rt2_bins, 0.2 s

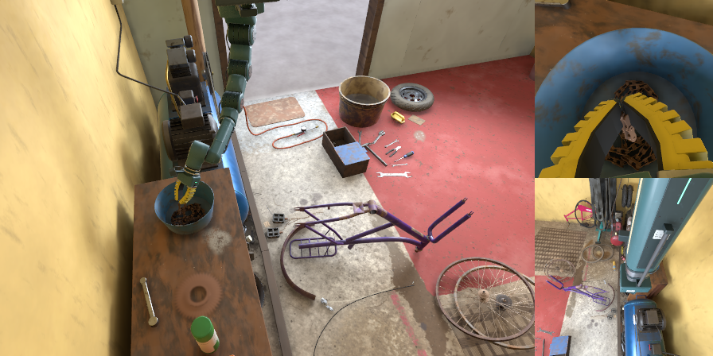R 517 -384 1066, 38 -49 -78, -79 -61 0, 1. Base. Camera 1453 -194 2196, -65 13 -75, 22 98 -3

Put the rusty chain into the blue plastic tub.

0 128 128 104 128 128 128 255 128 128 128
